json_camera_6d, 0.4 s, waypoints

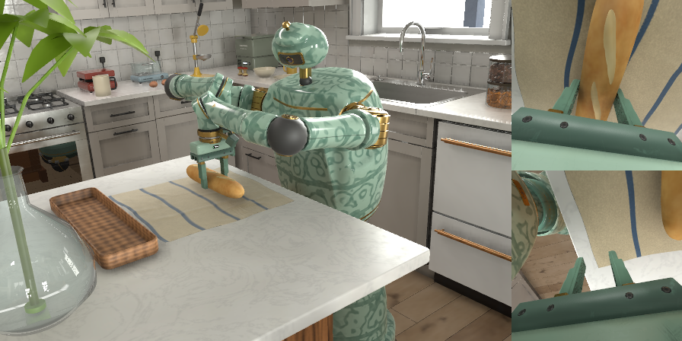R -96 -54 1563, 6 94 33, -82 23 -52, 40. L -116 30 1387, 6 94 33, -82 24 -53, 55. Base. Camera 514, -5 -94 -33
{"right": {"position": [-0.096, -0.054, 1.563], "rotation": [0.571, 0.237, -0.786, -0.819, 0.234, -0.524], "gripper": 0.040}, "left": {"position": [-0.116, 0.030, 1.387], "rotation": [0.574, 0.242, -0.782, -0.817, 0.235, -0.527], "gripper": 0.055}, "base": [0.000, 0.000, 0.000]}

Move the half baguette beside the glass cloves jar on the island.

{"right": {"position": [-0.097, -0.054, 1.563], "rotation": [0.571, 0.236, -0.786, -0.819, 0.234, -0.524], "gripper": 0.040}, "left": {"position": [-0.118, 0.042, 1.389], "rotation": [0.574, 0.243, -0.782, -0.817, 0.234, -0.527], "gripper": 0.051}, "base": [0.000, 0.000, 0.000]}
